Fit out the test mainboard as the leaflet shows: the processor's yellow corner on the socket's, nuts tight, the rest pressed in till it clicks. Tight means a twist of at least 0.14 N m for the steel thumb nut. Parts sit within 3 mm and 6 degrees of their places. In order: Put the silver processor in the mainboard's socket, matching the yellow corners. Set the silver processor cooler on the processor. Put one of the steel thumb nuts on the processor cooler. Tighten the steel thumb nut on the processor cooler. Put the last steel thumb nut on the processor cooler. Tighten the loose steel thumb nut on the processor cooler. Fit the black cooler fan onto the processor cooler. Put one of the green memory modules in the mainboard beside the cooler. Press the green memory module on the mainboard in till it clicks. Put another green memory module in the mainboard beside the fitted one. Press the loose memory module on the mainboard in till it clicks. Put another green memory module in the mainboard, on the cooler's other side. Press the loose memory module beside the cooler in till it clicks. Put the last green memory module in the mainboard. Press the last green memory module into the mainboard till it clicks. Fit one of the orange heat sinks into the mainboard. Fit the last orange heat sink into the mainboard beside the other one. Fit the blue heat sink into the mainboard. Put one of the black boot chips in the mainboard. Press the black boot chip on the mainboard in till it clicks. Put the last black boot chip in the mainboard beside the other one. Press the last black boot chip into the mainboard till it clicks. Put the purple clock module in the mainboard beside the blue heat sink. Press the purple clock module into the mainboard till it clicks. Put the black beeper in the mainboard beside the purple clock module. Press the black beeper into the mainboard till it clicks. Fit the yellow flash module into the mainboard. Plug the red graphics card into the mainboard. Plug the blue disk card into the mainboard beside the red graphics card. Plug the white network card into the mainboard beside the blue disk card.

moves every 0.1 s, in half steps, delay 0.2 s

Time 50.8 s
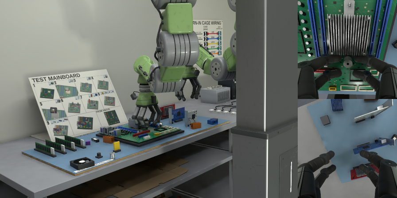C509 R546570676500600500412500452056t519464646i518536647m482536647r482464647e578531610 L497589616500600500571500571024t519520630i518480630m482481631r482519630e514531541

L499498466
L509498450
L528500477
L537502516t499493498
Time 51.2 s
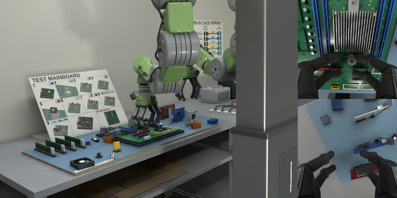C509 R546570676500600500412500452056t519464646i518536647m482536647r482464647e578531610 L497589613500600501571499571028t519524632i518480630m482481631r482519630e515531538

L518498551
L490498557t500499500
L464498523
L459498480i500508498
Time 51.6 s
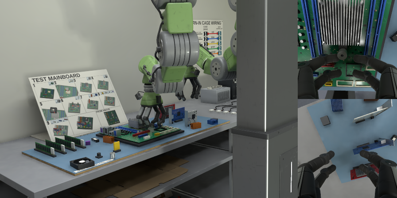C509 R546570675500600500412500452056t519464646i518536647m482536647r482464647e578531610 L501589616500600500570500571028t518519630i518474632m482481631r482519630e516531540

L480500442i500505498
L509496439i500503499
L536500471i500501500
L543502513i500499500
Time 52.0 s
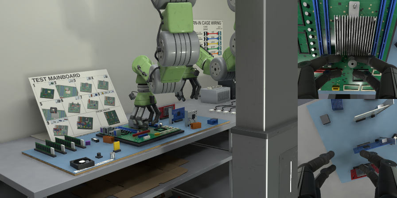C509 R546570676500600499412500452056t519464646i518536647m482536647r482464647e578531610 L496589613500600501571499571028t519524633i518481630m482481631r482519630e514531539

L521498550t500496498
L490500557t500499499
L459498525i500503500
L454500481t500501500i500509498
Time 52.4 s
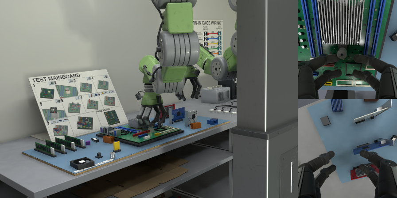C509 R546569675500600500412500452056t519464646i518536647m482536647r482464647e578531610 L502589616500600500570500571029t519519630i518474631m482481631r482519630e516531540

L480500442t500501501i500505499
L510496438i500502500
L538500472i500500501
L543502513t500493497
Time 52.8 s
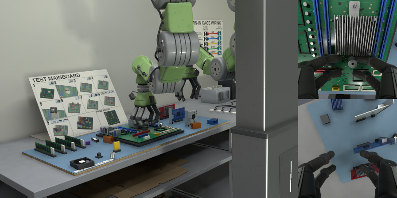C509 R546570676500600499412500452056t519464646i518536647m482536647r482464647e578531610 L496589613500600501571499571027t519525633i518481630m482481631r482519630e514531539

L519498549t500495498i500499500
L488500555t500499499
L462498525
L456498482i500508498
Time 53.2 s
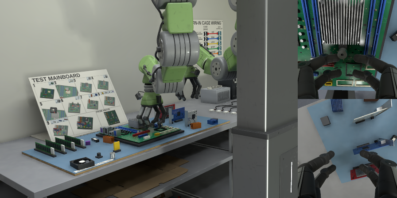C509 R546569675500600500412500452056t519464646i518536647m482536647r482464647e578531610 L502589616500600500570500571028t519519630i518475632m482481631r482519630e516531540

L480500442
L510496438
L538500472t500498500
L543502513t499493498i500499500
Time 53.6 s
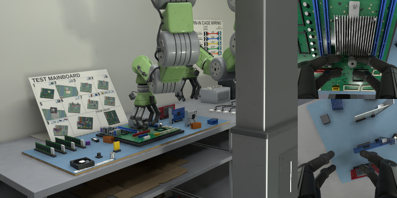C509 R546570676500600499412500452056t519464646i518536647m482536647r482464647e578531610 L496589613500600501571499571028t519525632i518481630m482481631r482519630e514531539

L519498549
L488500555t500499500
L461498523i500503500
L456500480t500501500i500509498
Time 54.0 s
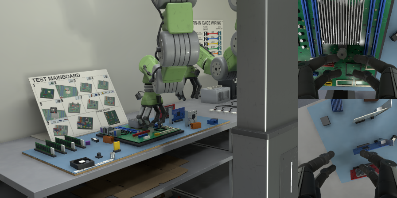C509 R546569675500600500412500452056t519464646i518536647m482536647r482464647e578531610 L502589616500600500570500571029t518519631i518474631m482481631r482519630e516531540

L480500442
L510496438
L539500471t500498499i500500501
L544502512t500493497i500499500
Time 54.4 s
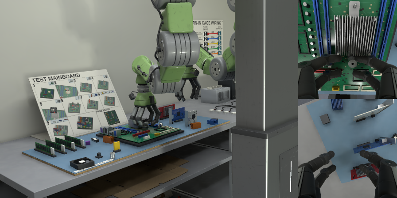C509 R546570676500600499412500452056t519464646i518536647m482536647r482464647e578531610 L496589613500600501571499571027t518525633i518481630m482481631r482519630e514531539

L519498552t500496498
L487500557i500499500
L459498525t501500500
L453498483t500501501i500509498
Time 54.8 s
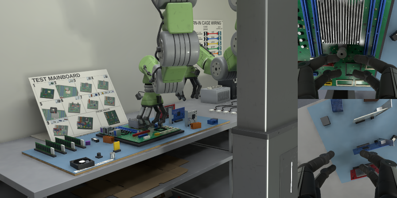C509 R547569675500600500412500452056t519464646i518536647m482536647r482464647e578531610 L502589616500600499570501571029t518519630i518474631m482481631r482519630e516531540

L479500444
L509496439
L539500471t500498499
L552504506i500499500
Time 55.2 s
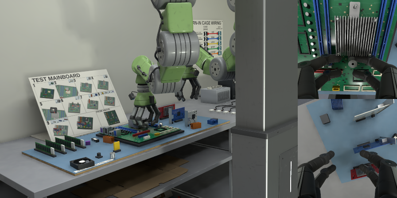C509 R546570677500600499412500452056t519464646i518536647m482536647r482464647e578531610 L495589614500600501570500571027t519524633i518481630m482481631r482519630e514531539

L526498542t500493497
L491498555t500498499
L461498526t500501500
L453498485t500501500i500509497
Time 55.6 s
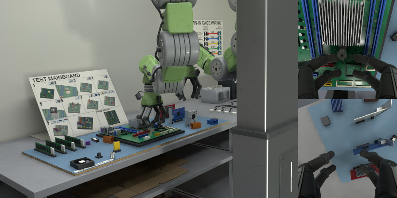C509 R547569675500600500412500452056t519464646i518536647m482536647r482464647e578531609 L502589616500600499570500571029t518519630i518474632m482481631r482519630e516532539

L478502445
L507496440t500499500i500502500
L535498472
L545502510i500499501
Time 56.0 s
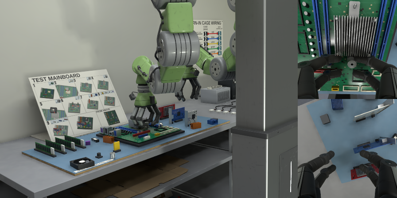C509 R546570677500600499412500452056t519464646i518536647m482536647r482464647e578531610 L496589613500600501571499571027t519523632i518481630m482481631r482519630e514531539

L521498548t500495498
L488500555t500499499
L462498525
L456498482t500501500i500509497
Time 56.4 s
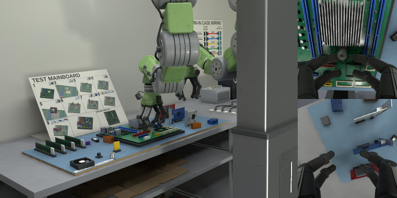C509 R547569675500600500412500452056t519464646i518536647m482536647r482464647e578531610 L502590616500600499570500571029t518519630i518474632m482481631r482519630e516531540

L479500444
L506496439i500502499
L533498474i500501500
L544504512t500493498i500499500
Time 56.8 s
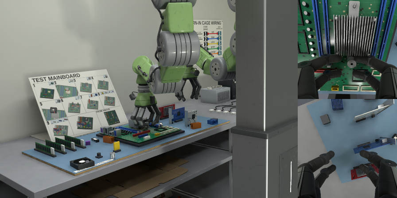C509 R546570676500600499412500452056t519464646i518536647m482536647r482464647e578531610 L496589613500600501571500571026t519524632i518481630m482481631r482519630e514531539

L519498549t500495499i500498501
L491498555t500499500
L472496526i500504499
L473498491t500501500i500509497
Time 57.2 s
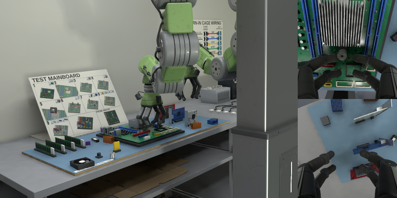C509 R546569675500600500412500452056t519464646i518536647m482536647r482464647e578531610 L502590616500600499570500571029t518519630i518474632m482481631r482519630e516532540

L484500473i500506498
Li500504499
Li500501500
Li500499500
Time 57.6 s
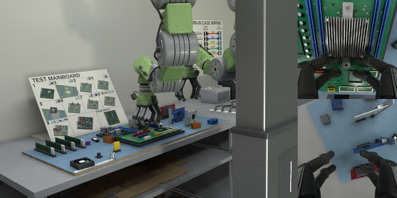C509 R546570676500600500412500452056t519464646i518536647m482536647r482464647e578531610 L497589616500600500571500571022t518520631i518481630m482481631r482519630e514531541

Li500498501
hold
L497500497
L496500493
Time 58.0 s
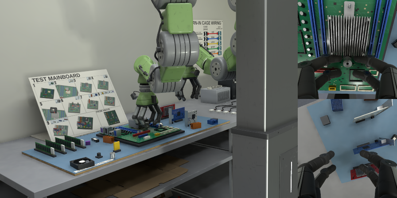C509 R546570676500600500412500452056t519464646i518536647m482536647r482464647e578531610 L497589616500600500571500571023t518520630i518481630m482481631r482519630e514531541

L498498476
L505498452
L519498460
L538504495t500495498
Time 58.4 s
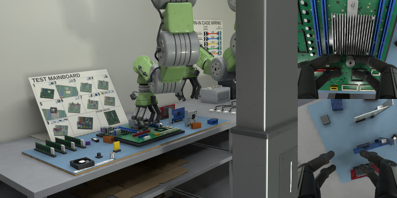C509 R546570676500600500412500452056t519464646i518536647m482536647r482464647e578531610 L497589614500600500571500571025t519522631i518481631m482481631r482519630e515531539

L529500536t500493497
L504498559t500498499
L475498540
L455496504t500501501i500507498
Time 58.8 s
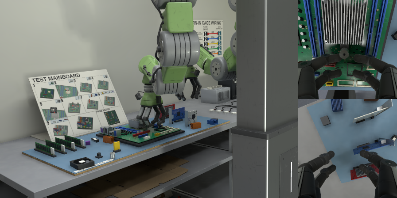C509 R546570675500600500412500452056t519464646i518536647m482536647r482464647e578531610 L502590615500600500570500571026t519519630i518477632m482481631r482519630e516532538

L467500460i500508497
L494498436
L523496453i500501499
L544502492i500499500
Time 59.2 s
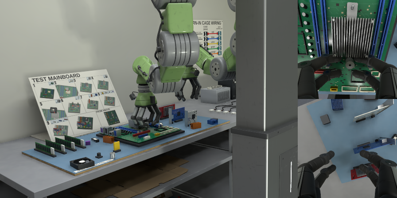C509 R546570676500600499412500452056t519464646i518536647m482536647r482464647e578531610 L496589614500600500571500571024t519521631i518481630m482481631r482519630e514531540

L533500535t500493497
L504498559
L480500541t500500499
L469498506t500501500
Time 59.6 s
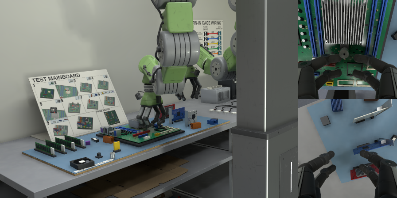C509 R546570675500600500412500452056t519464646i518536647m482536647r482464647e578531610 L502589615500600500570500571026t519519631i518477631m482481631r482519630e516532538

L483500475500498500500i500508497
L502498472501490501500i500504499
L514496483501474501500i500501500
L511498494500454500500
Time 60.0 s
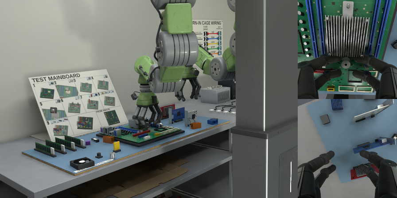C509 R546570676500600500412500452056t519464646i518536647m482536647r482464647e578531610 L498590616500600500569500572023t519520630i518481630m482481631r482519630e515531541

L504500501500454500500i500499501
L500500506500474500500
hold
hold
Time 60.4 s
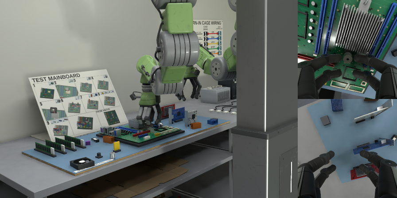C509 R546570676500600500412500452056t519464646i518536647m482536647r482464647e578531610 L500589615500600500547500588023t519520630i518481630m482481631r482519630e515532540

hold
hold
L501498496
L503496494
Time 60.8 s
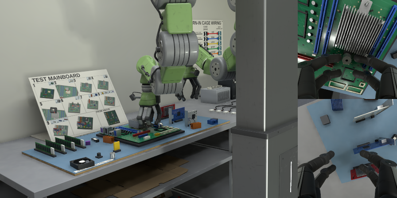C509 R546570676500600500412500452056t519464646i518536647m482536647r482464647e578531610 L500589616500600500547500588023t519520630i518481631m482481631r482519630e515532540

hold
hold
hold
Lt500496500i500504500m500504500r500496500
Lt500495500i500505500m500505500r500495500
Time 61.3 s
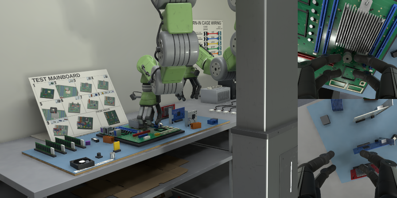C509 R546570676500600500412500452056t519464646i518536647m482536647r482464647e578531610 L500589615500600500547500588023t519520630i518481631m482481631r482519630e516532540

Li500505500m500505500
Lt500497500i500505500m500505500r500495500
Lt500502500i500500499m500505500r500495500
Li500500499m500505500r500495500
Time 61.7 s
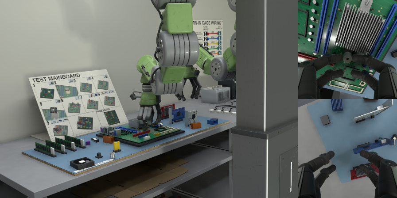C509 R546570676500600500412500452056t519464646i518536647m482536647r482464647e578531610 L500589615500600500547500588015t519516630i518484631m482485631r482515630e516532540

Lm500505500r500495500
Lm500505500r500495500
L500498497m500505500r500495500
Lt500497500i500502499m500502499r500499499
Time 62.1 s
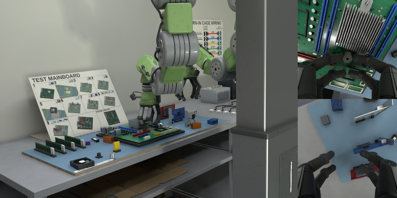C509 R546570676500600500412500452056t519464646i518536647m482536647r482464647e578531610 L500589615500600500547500588017t519517630i518484631m482491631r482509630e516532539

Lt500490496i500514493m500511492r500489492
Lt500484490i500523485m500520483r500480483
Lt500482488i500526481m500524480r500476480
Lr500477482
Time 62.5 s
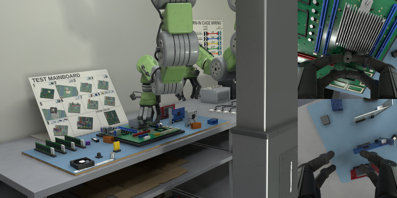C509 R546570676500600500412500452056t519464646i518536647m482536647r482464647e578531610 L500589615500600500547500588012t519514630i518486630m482495629r482506629e516532539

L500498497500502500500t499481488i500527481m500524481r500476482
L498498496500508500500
L498498496500516500500
L498500493500528500500i500528480r500476481
Re499502501 L498500493500532500500e500490497
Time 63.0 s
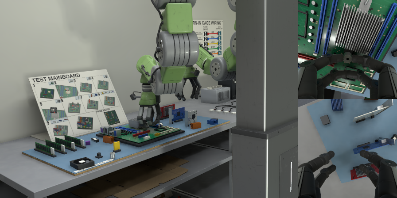C509 R546570676500600500412500452056t519464646i518536647m482536647r482464647e578531610 L500589615500600500550500587012t517514630i518486630m482495629r482505629e515532540

hold
L498500496501508499500
hold
L500500497500502500500
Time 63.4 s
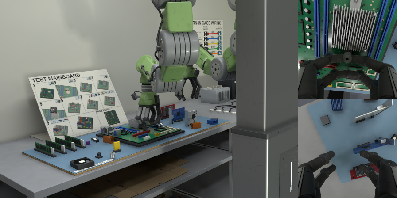C509 R546570676500600500412500452056t519464646i518536647m482536647r482464647e578531610 L499589614500600500563500578012t517514630i518486630m482495629r482505629e515531539

L500500497500508500500
L497500494500528500500
L496500493500540500500
L497500494500528500500
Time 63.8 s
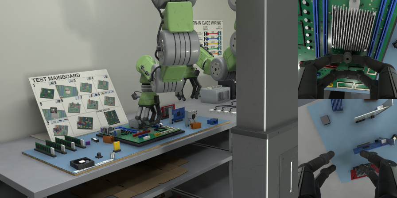C509 R546570676500600500412500452056t519464646i518536647m482536647r482464647e578531610 L499589614500600500566500575012t517514630i518486630m482495629r482505629e515531539

L498500496500512500500
hold
hold
L496500496501524499500
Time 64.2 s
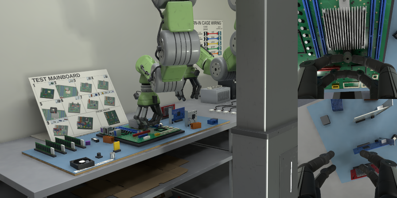C509 R546570676500600500412500452056t519464646i518536647m482536647r482464647e578531610 L499589614500600500577501564012t517514630i518486630m482495629r482505629e515530538

L494500494501542499500
L496500496500534500500
Lt502482487i499528480
L497500500500504500500i499528480
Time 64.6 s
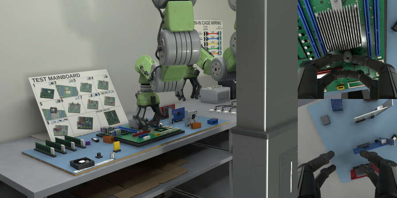C509 R546570676500600500412500452056t519464646i518536647m482536647r482464647e578531610 L498589613500600500587500550012t517514630i518486630m482495629r482505629e515530538

Li498528480
L500500500t499481487i498527480
Li499527480
Li499527480
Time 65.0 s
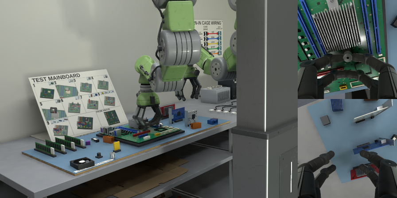C509 R546570676500600500412500452056t519464646i518536647m482536647r482464647e578531610 L498589613500600500588500547012t520514630i518486630m482495629r482505629e515530538

Li499528480
Lt499483489i499525484m500522484r500479485
L500500500500498500500t499493496i499512494m500510494r500490494
L499500501t500501500i500501500m500499500r500501500
L499500501500496500500i500499500m500498500r500502500
L499500501500494500500t500502500i500498500m500497500r500503500
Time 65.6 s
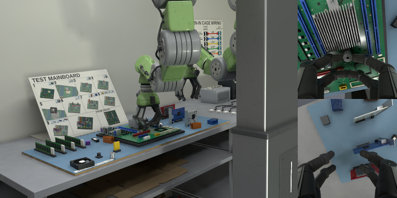C509 R546570676500600500412500452056t519464646i518536647m482536647r482464647e578531610 L498589613500600500588500547012t519514631i518486631m482495629r482505629e515530537

L501498501500486500500t500502500i500498500m500497500r500503500
L503498503500474500500t500505500i500496500m500495500r500505500
L506498503501452499500t500507500i500492500m500488501r500512501
L509500503501434499500t499504500i500494500r500511501
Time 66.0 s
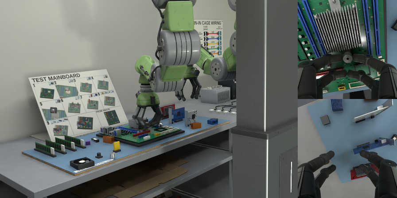C509 R546570676500600500412500452056t519464646i518536647m482536647r482464647e578531610 L498589613499600500586501552017t519517631i518484631m482491630r482508629e515530538

L507498504500434500500t499500500i500498500
L506498503500448500500i500502499m500497500
L503498503500468500500i500502500
hold
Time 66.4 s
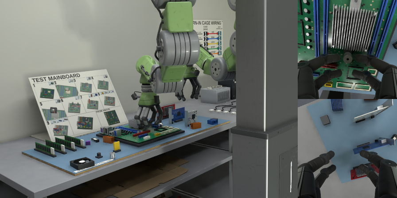C509 R546570676500600500412500452056t519464646i518536647m482536647r482464647e578531610 L499589615500600500559500581028t519522631i518477631m482481631r482519630e515531539

hold
hold
Lt500495500i500505500m500504500r500496500
Lm500505500r500495500
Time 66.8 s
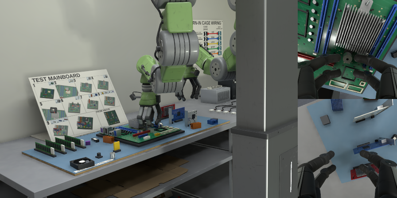C509 R546570676500600500412500452056t519464646i518536647m482536647r482464647e578531610 L500589615500600500546500589025t518520631i518479631m482480631r482520630e515531540

Li500505499m500505500
Lt500497500i500505500m500505500r500495500
Lt500497500i500505500m500505500r500495500
Lt500502499i500500499m500505500r500495500
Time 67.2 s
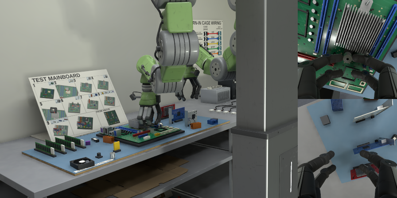C509 R546570676500600500412500452056t519464646i518536647m482536647r482464647e578531610 L500589615500600500547500588016t518516631i518484631m482485631r482516630e515531540

Li500499499m500505500r500495500
Lm500505500r500495500
Lm500505500r500495500
Lm500505500r500495500
